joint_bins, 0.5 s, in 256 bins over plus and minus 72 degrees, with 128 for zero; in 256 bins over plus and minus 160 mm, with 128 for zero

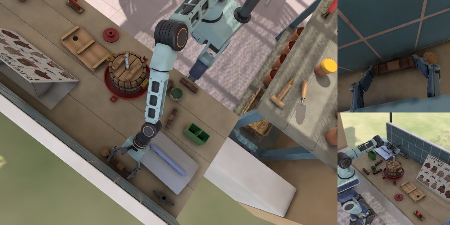R joints -4 79 29 59 73 -26 92, 823 209 20, 71 3 -71, 4 -100 -1, 109. Torso joints 392. Base. Camera 774 256 1019, -29 -6 -96, -67 73 16

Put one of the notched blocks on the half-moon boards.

132 111 131 144 134 124 125 182 128 128 128 128
